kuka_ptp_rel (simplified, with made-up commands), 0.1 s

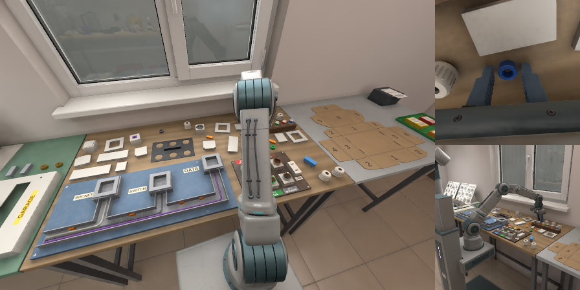R joints 15 42 -13 73 11 56 -14, 666 -245 19, 18 -6 -98, 26 96 -1, 33. Torso joints 355. Base. Camera 1 125 549, 68 -22 -70, -31 -95 0

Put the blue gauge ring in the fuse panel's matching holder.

GRIP(0.5)
